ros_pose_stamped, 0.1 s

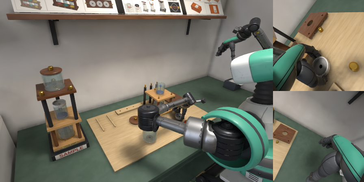R 438 -340 414, 0 0 -100, 98 -18 0, 96, tips 15 -12 123, 21 106 124, 4 106 125, -13 107 122, -28 104 102. L 479 -59 28, 0 0 -100, -90 43 0, 56, tips 15 -12 124, 24 -83 126, 6 -83 125, -10 -40 66, -21 -39 59. Base. Camera -79 665 660, 74 -48 -46, -54 -84 2
right_pose: {position: {x: 0.4377, y: -0.3403, z: 0.4141}, orientation: {x: 0.769, y: 0.640, z: -0.003, w: 0.000}}
right_gripper: {position: 0.0960}
right_thumb: {thumb_x: 0.0150, thumb_y: -0.0120, thumb_z: 0.1231}
right_index: {index_x: 0.0211, index_y: 0.1056, index_z: 0.1242}
right_middle: {middle_x: 0.0040, middle_y: 0.1063, middle_z: 0.1253}
right_ring: {ring_x: -0.0125, ring_y: 0.1067, ring_z: 0.1216}
right_little: {little_x: -0.0281, little_y: 0.1044, little_z: 0.1022}
left_pose: {position: {x: 0.4788, y: -0.0593, z: 0.0279}, orientation: {x: -0.535, y: 0.845, z: 0.001, w: 0.000}}
left_gripper: {position: 0.0560}
left_thumb: {thumb_x: 0.0152, thumb_y: -0.0125, thumb_z: 0.1242}
left_index: {index_x: 0.0237, index_y: -0.0834, index_z: 0.1255}
left_middle: {middle_x: 0.0063, middle_y: -0.0835, middle_z: 0.1252}
left_ring: {ring_x: -0.0101, ring_y: -0.0403, ring_z: 0.0657}
left_little: {little_x: -0.0214, little_y: -0.0393, little_z: 0.0590}
base: {forward: 0.0000, left: 0.0000, turn_left: 0.000}

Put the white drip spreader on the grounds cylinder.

right_pose: {position: {x: 0.4376, y: -0.3402, z: 0.4141}, orientation: {x: 0.769, y: 0.640, z: -0.003, w: 0.000}}
right_thumb: {thumb_x: 0.0149, thumb_y: -0.0120, thumb_z: 0.1231}
left_pose: {position: {x: 0.4781, y: -0.0591, z: 0.0305}, orientation: {x: -0.535, y: 0.845, z: 0.001, w: 0.001}}
left_gripper: {position: 0.0374}
left_thumb: {thumb_x: 0.0182, thumb_y: -0.0475, thumb_z: 0.1162}
left_index: {index_x: 0.0227, index_y: -0.0654, index_z: 0.1235}
left_middle: {middle_x: 0.0063, middle_y: -0.0654, middle_z: 0.1212}
left_ring: {ring_x: -0.0101, ring_y: -0.0403, ring_z: 0.0629}
left_little: {little_x: -0.0205, little_y: -0.0393, little_z: 0.0561}
